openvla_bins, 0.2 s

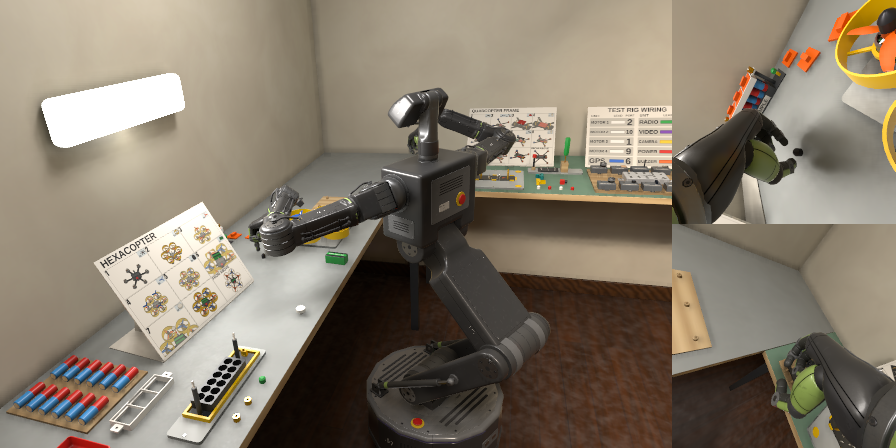R 344 -294 2089, 7 91 40, -37 -35 86, 11, tips 17 29 106, 18 65 108, 6 44 74, -10 40 66, -21 39 59. L -259 86 1710, -7 99 15, 86 14 -50, 12, tips 15 -28 124, 15 -66 125, 6 -43 70, -10 -41 63, -22 -40 57. Base. Camera 1590, -8 -92 -39

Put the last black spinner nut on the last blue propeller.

128 128 128 128 128 128 28 128 128 128 128 128 128 128 128 128 128 128 128 128 128 128 128 128 128 128 128 128 40 128 130 129 128 124 129 128 128 133 128 128 129 128 128 129 128 128 128
